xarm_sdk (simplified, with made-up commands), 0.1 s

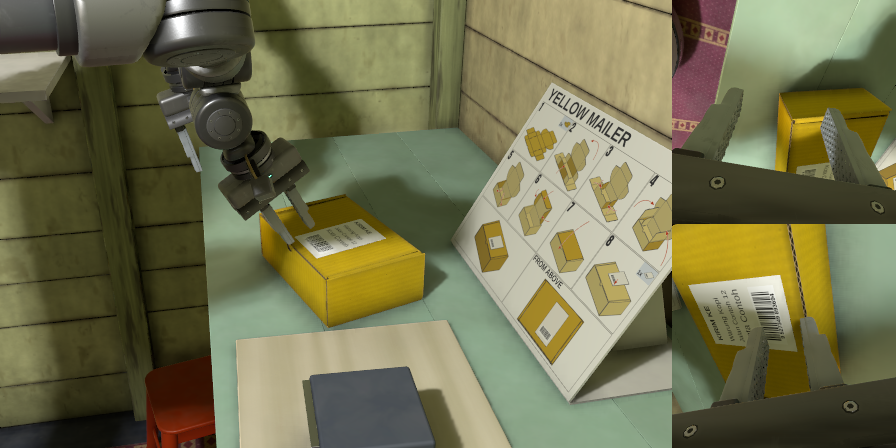R 552 78 111, 45 14 -88, -84 -27 -47, 27. L 454 256 162, 25 3 -97, 96 12 26, 64. Base. Camera 446 -847 571, 16 88 -44, 98 -18 -1
right.set_servo_cartesian([552.3, 78.1, 111.1, -152.0, -0.1, -72.5])
right.set_gripper_position(209)
left.set_servo_cartesian([454.2, 255.8, 162.3, 165.2, 0.1, 97.3])
left.set_gripper_position(493)
base.move(0.0, 0.0, 0.0)

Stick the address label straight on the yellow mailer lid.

right.set_servo_cartesian([560.5, 81.0, 119.0, -152.0, -0.1, -72.5])
right.set_gripper_position(1)
left.set_servo_cartesian([454.1, 255.8, 162.4, 165.2, 0.1, 97.3])
base.move(0.1, 0.0, 0.0)
